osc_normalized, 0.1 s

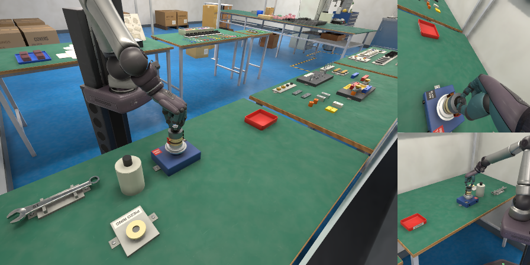R 485 -192 156, -1 -1 -100, 95 32 -1, 5, tips 15 33 125, 15 62 126, 6 45 63, -10 42 56, -22 42 51. Base. Camera 810 -679 542, -35 74 -58, 89 46 4

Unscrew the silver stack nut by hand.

[0.000, 0.000, 0.000, -0.002, -0.004, 0.342, 1.00, 0.000, 0.000, 0.000, 0.000, 0.000, 0.000, 0.000, 0.000, 0.000, 0.000, 0.000, 0.000, 0.000, 0.000, 0.000, 0.000, 0.000, 0.000]
